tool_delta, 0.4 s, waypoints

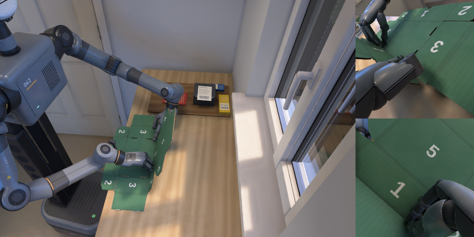R -137 1053 660, 42 91 0, 91 -42 3, 0, tips 16 43 122, 24 54 125, 6 51 125, -13 52 121. L -62 1075 902, 3 100 8, 38 -9 92, 43, tips 60 -91 67, 34 -148 89, 6 -152 103, -22 -146 96. Base. Camera 1896, 0 74 67, 100 0 0

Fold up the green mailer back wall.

R501495502500500500501t504525488i499485493m500493496r500500500 L499500501500499499499t500500500i500500499m500502502r500498496 B500500500
